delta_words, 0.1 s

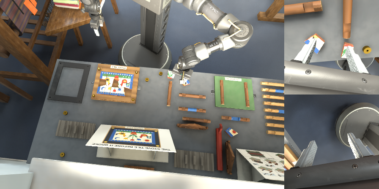R -280 1057 866, 0 100 0, 21 0 98, 71. L 243 1097 519, 0 100 0, -91 0 42, 67. Base. Camera 1179, 1 94 35, 100 -1 0

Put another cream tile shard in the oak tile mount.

R right 0 L right 53 down 3 away 11 cw 16 B500500500
